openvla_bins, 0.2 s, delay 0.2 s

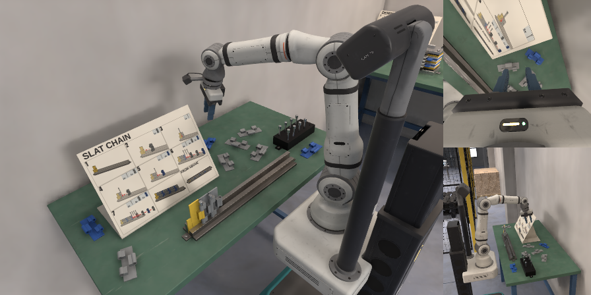R -48 -127 1102, -12 71 69, -32 -69 65, 36. Base. Camera 782, -6 -81 -58

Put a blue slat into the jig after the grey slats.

120 134 169 127 102 89 83 128 128 128
